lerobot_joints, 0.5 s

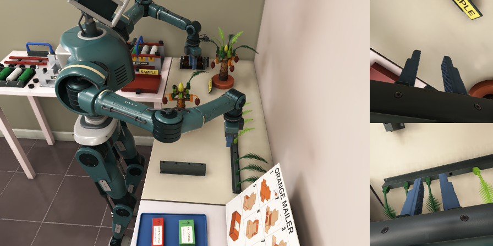R joints 87 26 -97 74 -90 81 -131, 549 -140 997, 0 0 -100, 2 100 0, 26. L joints 98 83 -109 111 87 -80 55, 379 414 1011, 0 1 -100, 45 -89 -1, 35. Torso joints 496. Base. Camera 429 -978 1823, -5 75 -66, 100 7 0
{"right_j1.pos": 86.6, "right_j2.pos": 25.8, "right_j3.pos": -97.0, "right_j4.pos": 73.5, "right_j5.pos": -90.5, "right_j6.pos": 81.4, "right_j7.pos": -130.9, "right_grip.pos": 24, "left_j1.pos": 98.2, "left_j2.pos": 82.5, "left_j3.pos": -108.7, "left_j4.pos": 110.5, "left_j5.pos": 86.8, "left_j6.pos": -80.0, "left_j7.pos": 55.0, "left_grip.pos": 32, "t1.pos": 496.3, "forward.pos": 0.0, "left.pos": 0.0, "turn_left.pos": 0.0}

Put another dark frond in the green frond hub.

{"right_j1.pos": 80.3, "right_j2.pos": 19.5, "right_j3.pos": -97.7, "right_j4.pos": 54.9, "right_j5.pos": -91.6, "right_j6.pos": 75.9, "right_j7.pos": -142.7, "right_grip.pos": 24, "left_j1.pos": 98.2, "left_j2.pos": 82.5, "left_j3.pos": -108.7, "left_j4.pos": 110.5, "left_j5.pos": 86.9, "left_j6.pos": -80.0, "left_j7.pos": 55.0, "left_grip.pos": 32, "t1.pos": 496.4, "forward.pos": 0.0, "left.pos": -0.2, "turn_left.pos": 0.0}
